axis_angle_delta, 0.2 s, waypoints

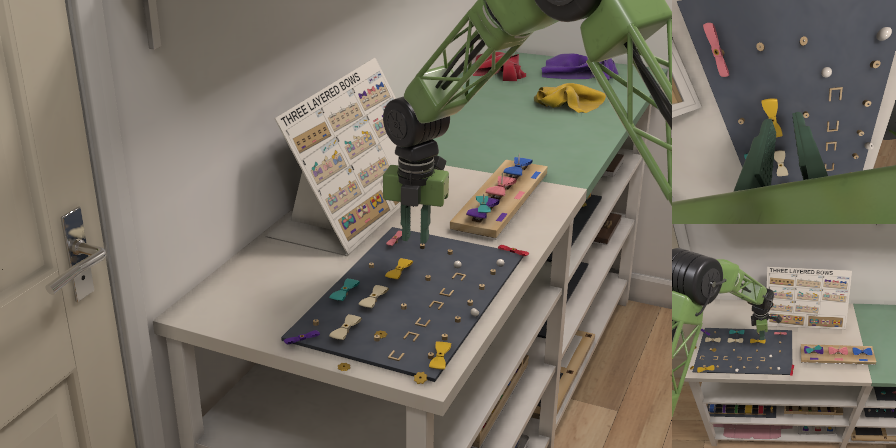R 875 7 70, 1 0 -100, -83 -56 0, 23. Base. Camera -325 1056 910, 72 -52 -45, -60 -80 -3

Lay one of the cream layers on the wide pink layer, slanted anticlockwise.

position: -1.3 5.0 -0.5; rotation: 0.07 0.03 -1.00 3.6
base: 0.0 0.0 0.0
